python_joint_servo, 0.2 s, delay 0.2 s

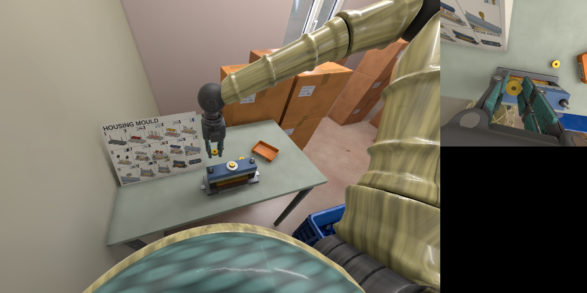R joints 134 36 53 131 113 64 -99, 530 -88 179, 1 0 -100, -7 -100 0, 28. Torso joints 574. Base. Head -13 46. Camera 128 -19 623, 68 -16 -72, -23 -97 0
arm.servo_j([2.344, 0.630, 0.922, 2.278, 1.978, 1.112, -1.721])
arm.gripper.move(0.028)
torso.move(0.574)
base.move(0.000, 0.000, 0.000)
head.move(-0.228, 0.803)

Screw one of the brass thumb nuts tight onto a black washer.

arm.servo_j([2.339, 0.582, 0.951, 2.326, 1.988, 1.079, -1.710])
arm.gripper.move(0.019)
